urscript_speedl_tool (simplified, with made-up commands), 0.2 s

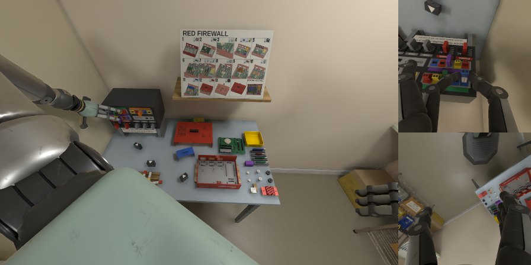R 410 327 45, 0 100 0, -83 0 56, 126, tips 0 -75 145, 23 74 147, 0 74 147, -23 74 147. L -518 540 577, 6 85 52, -100 3 6, 11, tips 0 15 145, 23 -91 138, 0 -14 147, -23 -90 138. Base. Camera 1657, 0 76 64, 100 0 0

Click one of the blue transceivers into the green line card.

right: speedl(in_tool([0.000, 0.000, 0.000, 0.00, 0.00, 0.00]), a=5)
right: rq_move(0)
right: set_thumb([0.000, 0.000, 0.000])
right: set_index([0.000, 0.000, 0.000])
right: set_middle([0.000, 0.000, 0.000])
right: set_ring([0.000, 0.000, 0.000])
left: speedl(in_tool([-0.012, 0.001, 0.007, 0.02, -0.03, 0.04]), a=5)
left: rq_move(255)
left: set_thumb([0.000, 0.000, 0.000])
left: set_index([0.000, 0.000, 0.000])
left: set_middle([0.000, 0.000, 0.000])
left: set_ring([0.000, 0.000, 0.000])
set_base([0.000, 0.000, 0.00])
